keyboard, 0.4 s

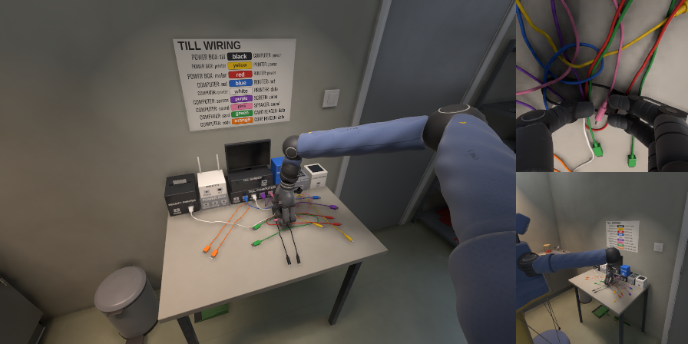R 98 687 681, -11 99 -5, 38 -1 -92, 19, tips 0 -23 159, 15 19 160, -15 20 160. Base. Head -17 32. Camera 1500, 0 54 84, 100 0 0

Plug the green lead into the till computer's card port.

> a22 r51 s9 q2 j1 thumb 0 0 -1 index 0 2 0 middle 0 1 0
